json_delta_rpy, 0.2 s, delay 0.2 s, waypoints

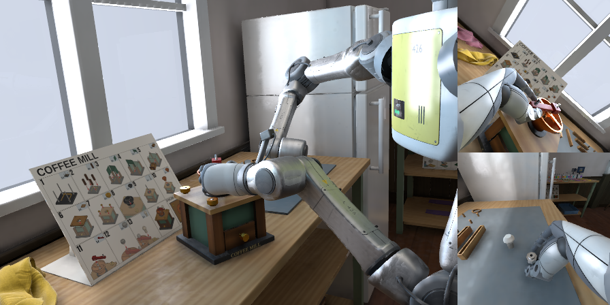R 316 -517 27, 35 -45 -82, -79 -62 1, 23, tips 14 23 134, 16 78 135, 7 47 80, -11 43 72. L 546 -79 215, 5 -97 -24, -100 -5 0, 9, tips 16 -33 135, 17 -68 136, 7 -47 80, -11 -43 71. Base. Camera 514 845 473, 0 -97 -23, -100 2 -8

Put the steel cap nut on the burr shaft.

{"right": {"position": {"x": -0.7, "y": 0.4, "z": -1.5}, "rotation": {"roll": 0.3, "pitch": 0.3, "yaw": 0.7}, "grip": 0.18, "thumb": {"thumb_x": 0.6, "thumb_y": 3.9, "thumb_z": -0.1}, "index": {"index_x": 0.0, "index_y": -3.5, "index_z": 0.0}, "middle": {"middle_x": -0.1, "middle_y": 0.3, "middle_z": -0.2}, "ring": {"ring_x": 0.0, "ring_y": 0.0, "ring_z": 0.2}}, "left": {"position": {"x": -0.6, "y": 0.0, "z": -0.3}, "rotation": {"roll": 0.4, "pitch": -0.3, "yaw": 0.0}, "grip": 0.09, "thumb": {"thumb_x": 0.3, "thumb_y": 0.0, "thumb_z": 0.0}, "index": {"index_x": 0.0, "index_y": 0.0, "index_z": -0.1}, "middle": {"middle_x": -0.1, "middle_y": 0.0, "middle_z": -0.5}, "ring": {"ring_x": 0.0, "ring_y": 0.0, "ring_z": 0.1}}, "base": {"forward": 0.0, "left": -0.1, "turn_left": 0.0}}
